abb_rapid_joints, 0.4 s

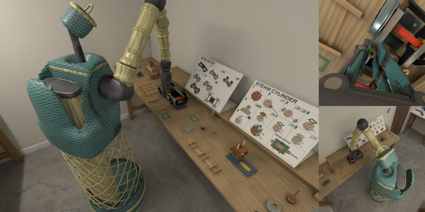R joints 148 11 -3 129 -23 -20 123, 565 -292 116, 0 0 -100, 95 -32 0, 15. Torso joints 724. Base. Camera -592 -819 883, 71 37 -60, 44 -90 -4
MoveAbsJ [148.2,10.8,-2.8,128.7,-23.5,-20.3,122.6], vmax, fine, tool0;
g_MoveTo 15.5;
Set_torso [724.1];
Set_base [0.0,0.0,0.0];

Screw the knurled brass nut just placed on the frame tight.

MoveAbsJ [148.4,8.0,-4.0,128.8,-16.0,-19.5,133.9], vmax, fine, tool0;
g_MoveTo 0.0;
Set_torso [725.3];
Set_base [0.1,0.0,0.0];
